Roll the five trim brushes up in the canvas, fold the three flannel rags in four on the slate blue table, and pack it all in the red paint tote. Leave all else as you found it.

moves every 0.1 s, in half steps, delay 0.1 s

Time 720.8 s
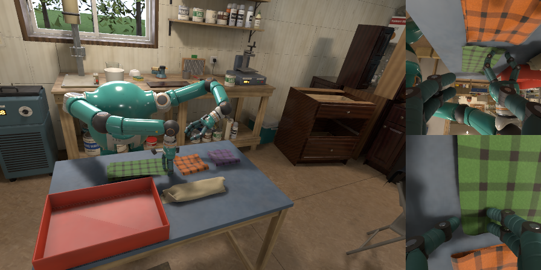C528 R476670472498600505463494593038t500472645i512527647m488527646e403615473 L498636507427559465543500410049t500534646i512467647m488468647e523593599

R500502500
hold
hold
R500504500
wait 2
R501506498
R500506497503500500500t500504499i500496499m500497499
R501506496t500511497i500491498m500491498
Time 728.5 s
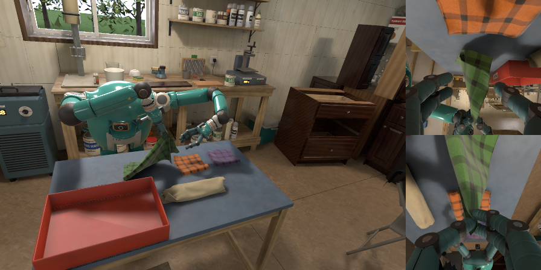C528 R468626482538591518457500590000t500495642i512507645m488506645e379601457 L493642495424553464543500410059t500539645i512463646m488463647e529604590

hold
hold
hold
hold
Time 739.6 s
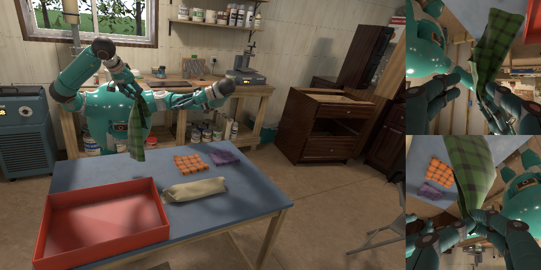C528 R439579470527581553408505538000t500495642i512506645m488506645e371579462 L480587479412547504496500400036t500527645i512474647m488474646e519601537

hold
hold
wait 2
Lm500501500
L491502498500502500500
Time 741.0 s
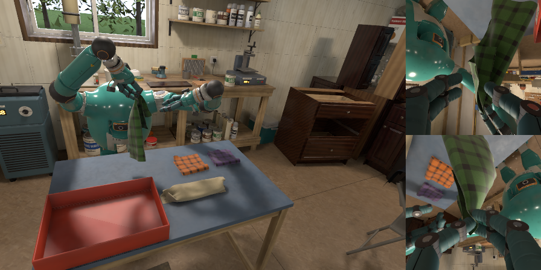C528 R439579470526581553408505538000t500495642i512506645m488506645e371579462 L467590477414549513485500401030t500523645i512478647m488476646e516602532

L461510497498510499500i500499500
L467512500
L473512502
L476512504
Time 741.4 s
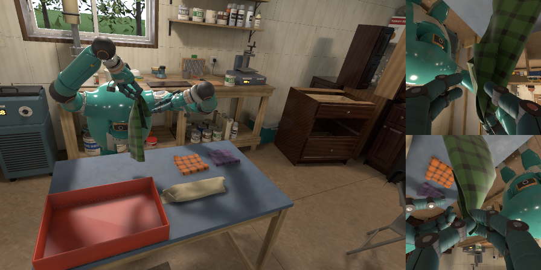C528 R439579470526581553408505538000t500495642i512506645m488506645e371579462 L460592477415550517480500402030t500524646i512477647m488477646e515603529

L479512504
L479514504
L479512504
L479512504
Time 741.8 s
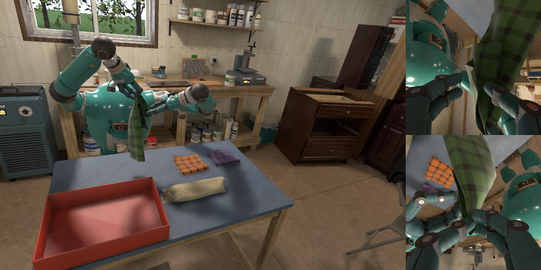C528 R439579470526581553408505538000t500495642i512506645m488506645e371579462 L455595478415550517480500402030t500524646i512477647m488477646e516605530

L481512505
L483510505
L488506503
hold
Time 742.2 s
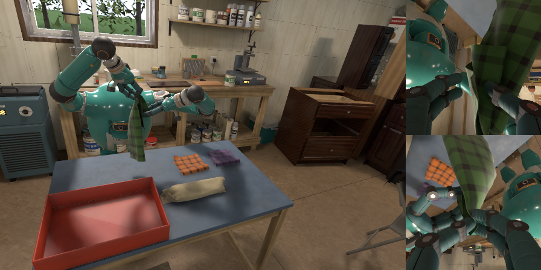C528 R439579470526581553408505538000t500495642i512506645m488506645e371579462 L451598479415550517480500402030t500524646i512477647m488477646e516607530

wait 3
Lt500497500i500503500m500502500
Lt500494500i500505500m500504500
Li500505500m500504500
Lt500494500i500505500m500504500
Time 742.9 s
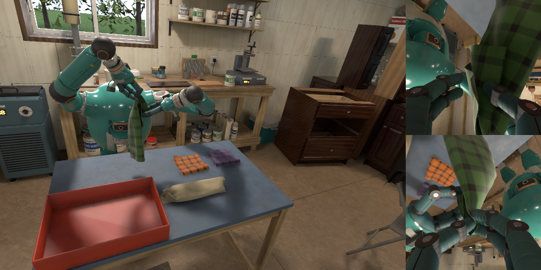C528 R439579470527581553408505538000t500495642i512506645m488506645e371579462 L450598479415550517480500402026t500521646i512479647m488479646e516607530

Lt500494500i500505500m500504500
Lt500494500i500505500m500504500
Lt500494500i500505500m500504500
Lt500494500i500505500m500504500
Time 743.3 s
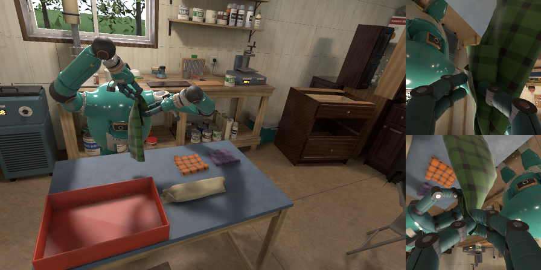C528 R439579470527581553408505538000t500495642i512506645m488506645e371579462 L450598479415550517480500402013t500514646i512485647m488483646e516607530

Lt500494500i500505500m500504500
Lt500494500i500505500m500505500
Lt500494500i500505500m500505500
Lt500494500i500506500m500505500
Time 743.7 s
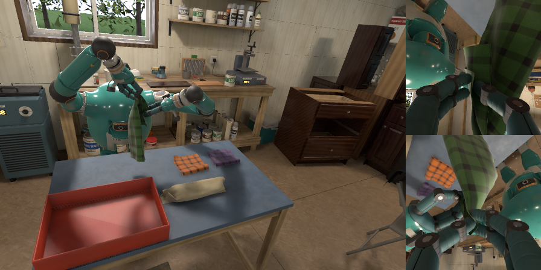C528 R439579470527581553408505538000t500495642i512506645m488506645e371579462 L450598479415550517480500402000t500506646i512491647m488489646e516607530

Li500506499m500505500
Li500508499m500505500
Lt500497498m500507499
Li500504498m500507499
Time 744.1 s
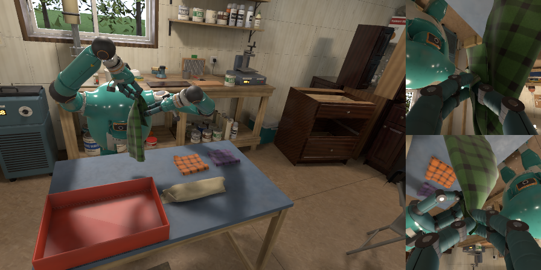C528 R439579470526581553408505538000t500495642i512506645m488506645e371579462 L450598479415550517480500402000t500506648i512493649m488493648e516607530

Lm500508499
Lt500488495i500510496m500507497
Lt500479490i500517493m500513493
Lt500472484i500522489m500519489
hold
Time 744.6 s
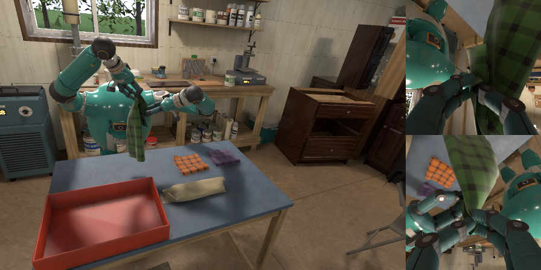C528 R439579470526581553408505538000t500495642i512506645m488506645e371579462 L450598479415550517480500402000t500504647i512495648m488494648e516607530

Lt500475484i500521489
hold
hold
hold
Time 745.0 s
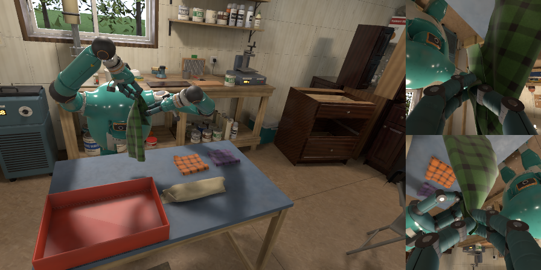C528 R439579470526581553408505538000t500495642i512506645m488506645e371579462 L450598479415550517480500402000t500503646i512496647m488494647e516607530

hold
hold
hold
hold
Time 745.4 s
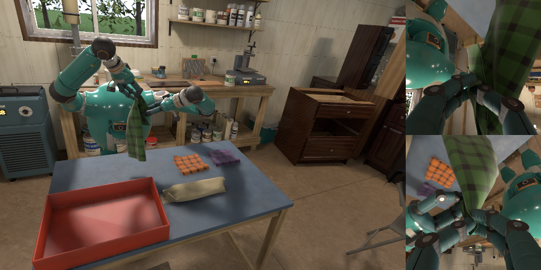C528 R439579470526581553408505538000t500495642i512506645m488506645e371579462 L450598479415550517480500402000t500503646i512496647m488494647e516607530

hold
R499500502501504498500e487496497 L503496502500494497500
R498498503502510497500 L506488505499488494500
R495496506505516497500 L510478510499484492500
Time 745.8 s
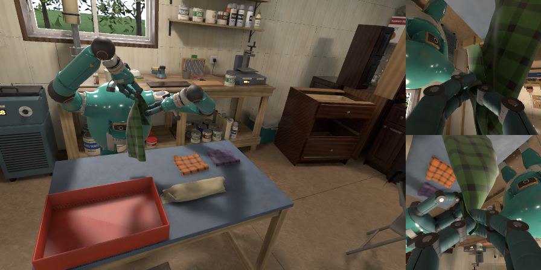C528 R439579471528580553409506540000t500495642i512506645m488506645e370579462 L450598479415551515483500401000t500503646i512496647m488494647e517607531

R495496506507520495500 L512474514500480490500
R495498506507522495500 L513474513500476490500
R495496506507522495500 L511474511499476489500
R495496506507522495500 L509474512500476487500
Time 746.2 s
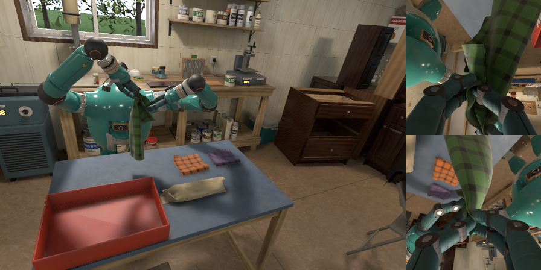C528 R438578472540576551417507555000t500495642i512506645m488506645e361582458 L453592482419558499501500400000t500502646i512496647m488494647e520601539

R495498506508520493500 L507474511501478486500
R496498505506516492500 L507474508500480484500
R496498505506514492500 L507474508499480482500
R495498506506514492500 L507476508501480480500
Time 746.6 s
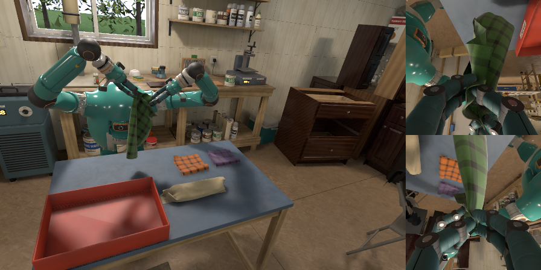C528 R438577473549572549424508565000t500495642i512506645m488506645e355584456 L454587483426566488515500401000t500502645i512496647m488494647e521596543

R495500506505514494500 L505476509501482480500
R495498506505514494500 L504476508501482480500
R497498508506514492500e465506496 L504476508499482482500t500477486
R495498506506514492500e464504497 L502478507501482480500
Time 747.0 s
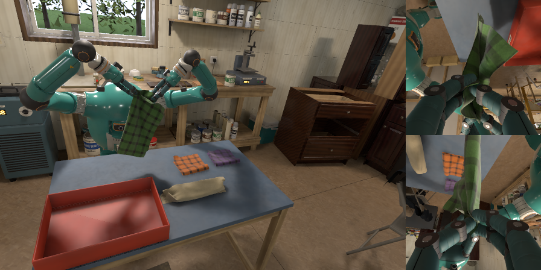C528 R437577475559567546433508574000t500495642i512506645m488506645e346586454 L456582485440577478530496405000t500501645i512495648m488494647e519587546

R495498506506514492500 L501476506501480480500
R496500505506512492500 L499476504501482480500
R498498506506512492500 L499472504501484480500
R498498506505514491500 L496472505503490477500
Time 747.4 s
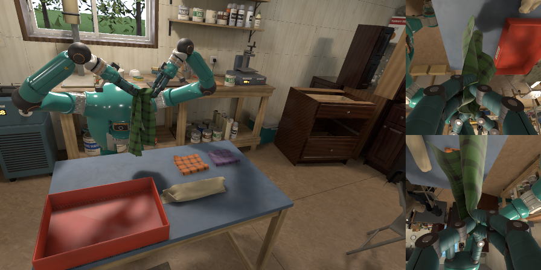C528 R437576476567561542441508581000t500495642i512506645m488506645e340588453 L457576486456585471542491410000t500501645i512495648m488494647e515579545

R498498506506512489500 L493470505503494474500
R499498507506512489500 L492470504503496474500
R501498508506512489500 L493470505503496474500
R503498510506512489500 L495468506503496474500
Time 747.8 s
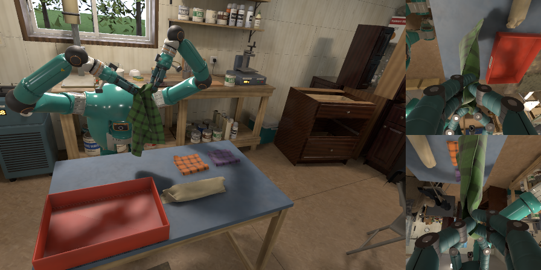C528 R436576478574555538449509586000t500495642i512506645m488506645e336590453 L456571487471591472543486411000t500501645i512495648m488494647e508573542

R503498510506510489500 L493468505503496474500e454452497
R504498508505508491500 L492472504502498478500e460452509
R503498505505506494500 L496480505501498483500e472460516
L500490503e486478512
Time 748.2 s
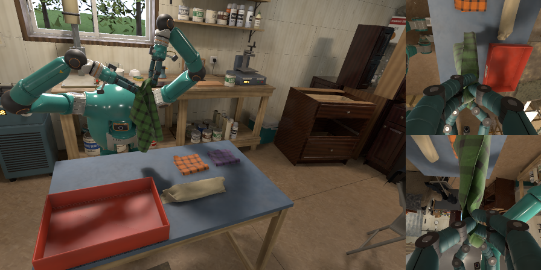C528 R437575479581548535456509589000t500495642i512506645m488506645e331591453 L455565488488595473543480412000t500501645i512495648m488494648e499563541

L500496500500500497500
L500500500
L500500500
R499500502
